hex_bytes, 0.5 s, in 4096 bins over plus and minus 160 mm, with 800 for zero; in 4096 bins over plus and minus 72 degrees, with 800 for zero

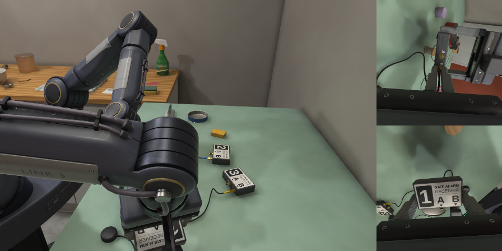R -51 360 311, -13 92 38, -95 -1 -31, 84. L -91 348 334, 28 41 -87, 17 -91 -37, 8. Camera 467, 0 46 89, 100 -1 0

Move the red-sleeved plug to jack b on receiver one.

8008008008008008005797FE7FD80A80A7F8E67FFF
